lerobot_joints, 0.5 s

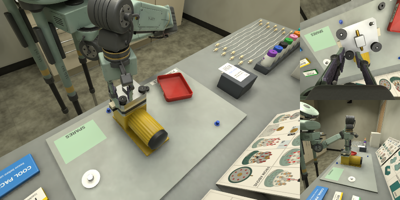R joints -24 113 62 96 62 113 -50, 603 -215 182, 0 0 -100, 54 84 0, 30. Torso joints 599. Base. Camera 879 -473 574, -38 56 -74, 81 58 2
{"j1.pos": -24.3, "j2.pos": 113.3, "j3.pos": 62.4, "j4.pos": 96.1, "j5.pos": 61.6, "j6.pos": 112.5, "j7.pos": -50.4, "grip.pos": 25, "t1.pos": 599.2, "forward.pos": 0.0, "left.pos": 0.0, "turn_left.pos": 0.0}

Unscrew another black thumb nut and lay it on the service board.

{"j1.pos": -24.5, "j2.pos": 113.6, "j3.pos": 62.8, "j4.pos": 96.4, "j5.pos": 61.5, "j6.pos": 111.9, "j7.pos": 12.8, "grip.pos": 25, "t1.pos": 599.9, "forward.pos": -0.1, "left.pos": 0.0, "turn_left.pos": 0.0}
